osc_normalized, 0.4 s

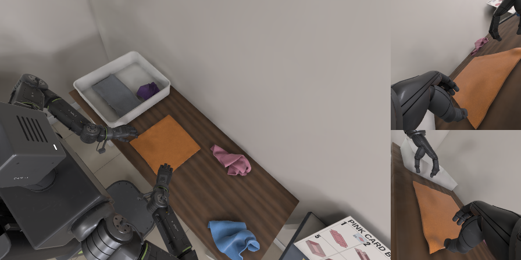R 336 -105 872, 26 22 -94, 74 58 34, 39, tips 12 14 104, 18 65 105, 3 65 105, -11 65 102, -23 67 92. L 340 136 874, 32 -16 -93, -87 35 -35, 38, tips 12 -14 104, 17 -65 106, 3 -64 105, -10 -65 102, -23 -66 92. Base. Camera 188 -304 1828, 40 24 -89, 70 -70 13

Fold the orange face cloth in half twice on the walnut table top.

[-0.017, -0.012, -0.074, -0.139, 0.151, 0.047, 0.19, 0.000, 0.037, 0.000, 0.000, -0.016, 0.000, 0.000, -0.007, 0.000, 0.000, -0.007, 0.000, 0.000, -0.007, 0.000, 0.000, 0.034, -0.083, 0.131, 0.178, -0.301, 0.09, -0.001, -0.008, 0.000, 0.000, 0.007, 0.000, 0.000, 0.000, 0.000, 0.000, 0.000, 0.000, 0.000, 0.000, 0.000, 0.000, 0.000, 0.000]
